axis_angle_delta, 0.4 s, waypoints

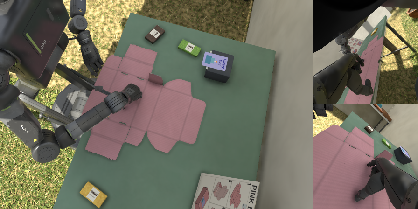R 336 1 13, 1 0 -100, 26 97 0, 71, tips 16 -11 124, 16 107 123, 6 44 75, -10 40 66, -21 39 60. L 149 68 46, 42 -19 -89, -45 81 -39, 29, tips 16 -17 107, 16 -77 108, 6 -44 74, -10 -40 66, -21 -39 60. Base. Camera 544 -383 1153, -7 32 -94, 96 29 3

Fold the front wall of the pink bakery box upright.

right position: -0.5 -0.1 0.1; rotation: 0.55 0.73 -0.42 0.6; gripper: 7.1; thumb: 0.7 0.0 0.0; index: 0.0 0.1 -0.1; middle: 0.0 0.0 0.0; ring: 0.0 0.0 0.0; little: 0.0 0.0 0.0
left position: 0.2 0.2 -1.3; rotation: 1.00 0.08 0.04 0.4; gripper: 2.9; thumb: 0.0 0.0 0.0; index: 0.0 -0.1 0.0; middle: 0.0 0.0 0.0; ring: 0.0 0.0 0.0; little: 0.0 0.0 0.0
base: 0.0 0.0 0.0
